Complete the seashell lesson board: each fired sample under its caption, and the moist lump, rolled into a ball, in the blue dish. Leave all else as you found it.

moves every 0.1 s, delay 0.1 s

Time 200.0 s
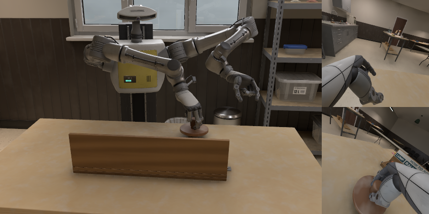C520 R538630550510599498541494409019t516532634i525566635m508568635r489547560e441557590 L598608571509568427401500487035t513485634i516413635m506453580r489457571e614546669

R482505491500500506500t492532487
R474504496501500505500t492532487
R471503503501500504500t492532487
R470503510502500503500t492532487
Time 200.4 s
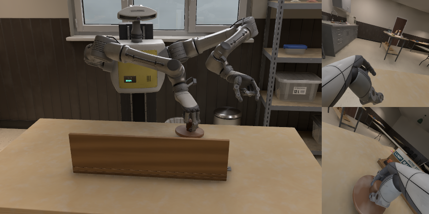C520 R532630546498600497541498409019t516532633i525566635m508568635r489547560e440556590 L598608571509568427401500487035t513485634i516413635m506453580r489457571e614546669

R472503516504500502500t492532487
R476502521505500500500t492532487
R483503523505500497500t492532487
R490503522504500495500t492532487
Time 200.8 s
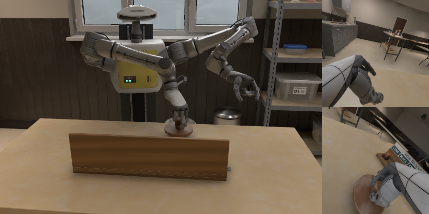C520 R521630552496600502540503409019t516532634i525566635m508568635r489547560e430552589 L598608571509568427401500487035t513485634i516413635m506453580r489457571e614546669

R497503519503500494500t492532487
R506503514500500494500t492532487
R513503506498500496500t492532487
R518503498497500499500t492532487
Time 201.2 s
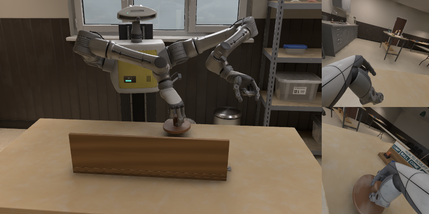C520 R521630559506600504540501409019t516532634i525566635m508568635r489547560e425551589 L598608571509568427401500487035t513485634i516413635m506453580r489457571e614546669

R519503489496500501500t492533487
R518503481496500502500t492533487
R513502474496500502500t492532487
R507502470496500503500t492532487
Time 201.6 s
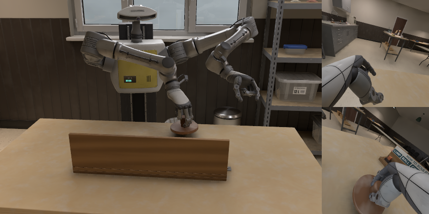C520 R529630555505600498540496409019t516532634i525566635m508568635r489547560e433553589 L598608571509568427401500487035t513485634i516413635m506453580r489457571e614546669

R501501470496500504500t492532487
R495502473496500505500t492532487
R490503479497500505500t492532487
R486502487498500505500t492532487m498483492
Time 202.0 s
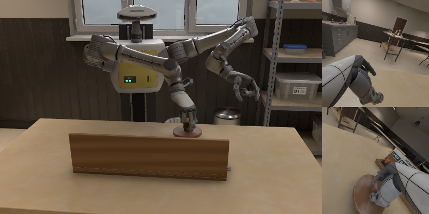C520 R530629544500600494541495409019t516532633i525566635m508568635r489547560e438556590 L598608571509568427401500487035t513485634i516413635m506453580r489457571e614546669

R486496493500500502500t492532487i498486495
R490484497503500498500t492532487
R490479492504500496500t491532487m499482492
R486486481503500496500t491532487
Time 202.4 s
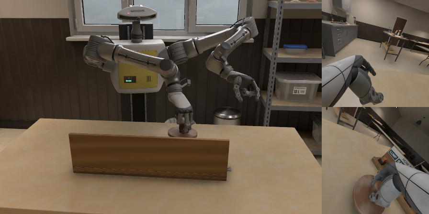C520 R525627538497600495541497409019t516532633i526566635m506568635r489547560e435556589 L598608571509568427401500487035t513485634i516413635m506453580r489457571e614546669

R481496473502500497500t491532487
R480500472501500497500t491532487
R484500478501500498500t491532487
R491499490t491532487
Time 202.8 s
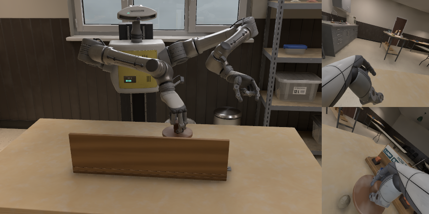C520 R519624528501600499541498409018t516532633i526566635m506568635r489547560e428559587 L598608571509568427401500487035t513485634i516413635m506453580r489457571e614546669

Rt491532487
Rt491532487
Rt491532487
R493499502499501500500t491532487
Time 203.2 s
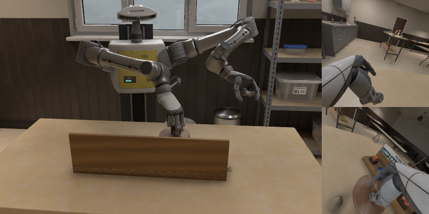C520 R517624526502600499541499409018t516532633i526566635m506568635r489547560e426560586 L598608571509568427401500487035t513485634i516413635m506453580r489457571e614546670

R481499505500503500500t491532487
R468499508500505500500t491532487
R456499512500507500500t491532487
R448499514500508500500t491532487
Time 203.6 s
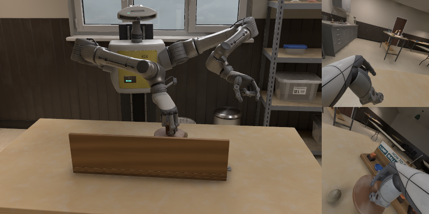C520 R510624527502600499537498407018t516532633i526566635m506568635r489547560e420557586 L598608571509568427401500487035t513485634i516413635m506453580r489457571e614546669

R445500514501508500500t491532487e457483506
R446500514501508500500t491532487e458485508
R446499514501508501500t491532487
R445500514501508501500t491532487
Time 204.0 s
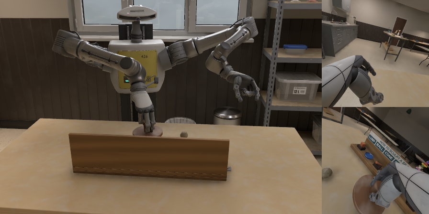C520 R487625533503600498526497403018t516532633i526566635m506568635r489547560e400550589 L598608571509568427401500487035t513485634i516413635m506453580r489457571e614546670

R445500514501508501500t491532487
R445500512501509501500t491532487
R445500507501509501500t491532487
R445500500501509501500t491532487
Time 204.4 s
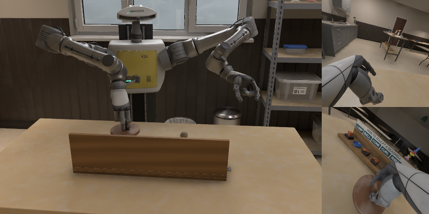C520 R467625539502600498515498401018t516532633i526566635m506568635r489547560e382546595 L598608571509568427401500487035t513485634i516413635m506453580r489457571e614546670

R445500491501509501500t491532487e468501514
R448501483501509501500t491532487e474503512
R451500475500509500500t491532487e479506509
R454500470500508500500t491532487e484508506
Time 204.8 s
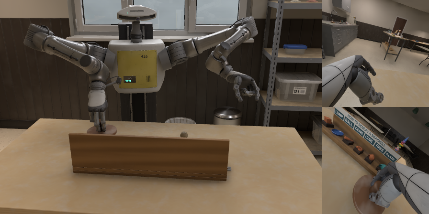C520 R441625536501600499500499400018t516532633i526566635m506568635r489547560e367546602 L598608571509568427401500487035t513485634i516413635m506453580r489457571e614546670

R455500468500508501500t491532487
R456500467500508501500t491532487
R456499467500509500500t491532487
R456499467499509500500t491532487
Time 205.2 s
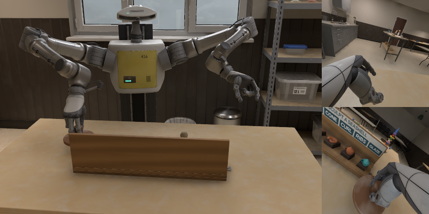C520 R421626523501600500488500401018t516532633i526565635m506568635r489547560e361550604 L598608571509568427401500487035t513485634i516413635m506453580r489457571e614546670

R456499468499508500500t491532487
R457499467499508501500t491532487
R457500467499508501500t491532487
R457501467499508500500t491532487
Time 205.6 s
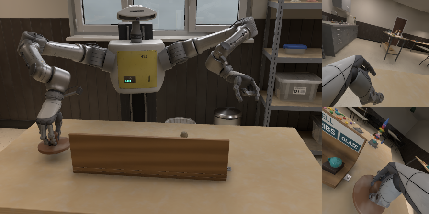C520 R402626508501600500476500403018t516532633i526565635m506568635r489547560e359555604 L598608571509568427401500487035t513485634i516413635m506453580r489457571e614546670

R457500467499508500500t491532487
R458503469499508500500t491532487
R462509471499508501500t491532487
R470514477499509501500t491532487
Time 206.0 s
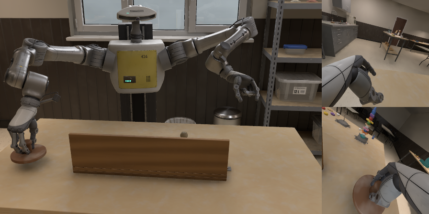C520 R385627496501600500466500406018t516532633i526566635m506568635r489547560e362562600 L598608571509568427401500487035t513485634i516413635m506453580r489457571e614546670

R482515486499511501500t491532487
R492514494499511501500t491532487
R498513499499510501500t491532487
R500510501499507501500t491532487
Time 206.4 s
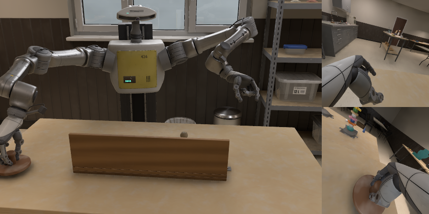C520 R373634487500600500451500413018t516532633i526566635m506568635r489547560e368569595 L598608571509568428401500487035t513485634i516413635m506453580r489457571e614546670

Rt491532487
Rt491532487i497486495
Rt491532487m500483492
R500499501t491532487
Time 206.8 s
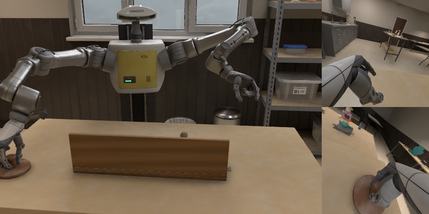C520 R373637487499600499445499416018t516532633i526565635m506568635r489547560e369570594 L598608571509568427401500487035t513485634i516413635m506453580r489457571e614546670

Rt494518494i499492497m500490496 L494501500500502500500t499503500i500497500
Rt499502500i500499500m499499500 L483506498500504500500t499505500i500495500
R500498501t500499500i500501500m499500500 L470510497499507500500
R500497501500501499500m500501500 L458514495499511500500e490494472
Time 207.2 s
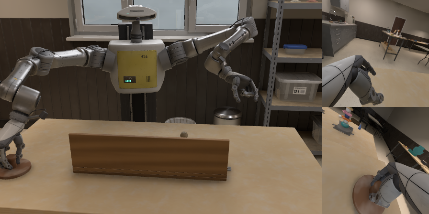C520 R373637487499600499446499416020t515531634i526566635m506568635r489547560e369570593 L595610571507568427400500490039t512487634i516411635m506453580r489457571e614546668

R500496502i500501500m500501500 L451516494499513500500
R500495502500500500500t500500499i500501500m500501500 L449517493500513500500
R499491502499500499500t500497500i500505500m500504500 L449518493500513500500
R499485502496501495500t499493500i500510500m500509499r500498505 L449518493499513500500e481501459
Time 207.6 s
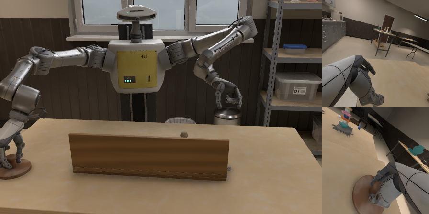C520 R374636487500600499445499416024t515529634i526568635m506570636r489547560e369569594 L575617568495568426400500507043t512490634i516409635m506453580r489457571e609544655

R498479505493503491500t498490500i500512500m500511499r500497507 L448518494499513501500e478502458
R497474510491503488500t498490500i500512500m501511500r500497507 L448517493500512501500e476505457
R496472515490504487500t499492500i500510500m501509500r500499506 L450518492500512500500e474508457
R495474521489504486500e467484527 L453518490499512500500e474511460
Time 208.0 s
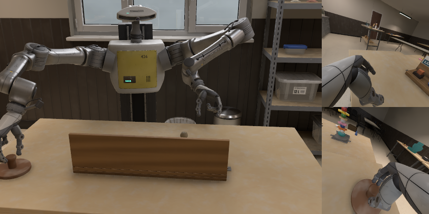C520 R373628488511599490442498418045t514520634i526580635m506582635r489544567e361565599 L552625565481567428403500526043t512490634i516409635m506453580r489457571e600545637

R496477527489504485500m500502500r500500503 L461516488499511501500e479511469
R495478534489504485500 L475511488500510501500
R494481539489504485500 L488507491500507500500
R495484541489504485500 L497502496
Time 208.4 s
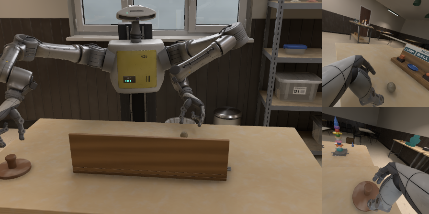C520 R372617498529591472436497423055t513515634i526586635m507587635r489544571e345557615 L534632560469567432409500541043t512490634i516409635m506453580r489457571e590549624

R495486541490504485500
R495488540490503485500
R496490536491503487500
R498492528493502490500
